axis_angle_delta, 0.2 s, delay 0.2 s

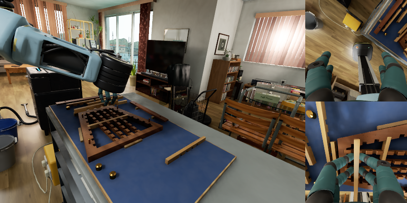R 464 -291 84, 1 0 -100, -51 -86 0, 6, tips 19 -10 130, 19 12 130, -19 11 130, -19 -11 130. L 385 144 308, 0 0 -100, 0 -100 0, 112, tips 19 66 131, 19 -66 131, -19 -66 131, -19 66 131. Base. Camera -172 -666 372, 91 21 -35, 25 -97 8

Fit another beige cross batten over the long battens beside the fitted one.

right position: -5.1 -10.0 -0.1; rotation: -0.40 0.44 -0.80 1.4; gripper: 0.0; thumb: 0.0 1.8 -0.9; index: 0.0 -2.7 -1.6; middle: 0.0 -2.7 -1.5; ring: 0.0 2.5 -1.5
left position: 0.0 0.0 0.0; rotation: 0.30 -0.95 -0.01 0.1
base: 0.0 0.0 0.0
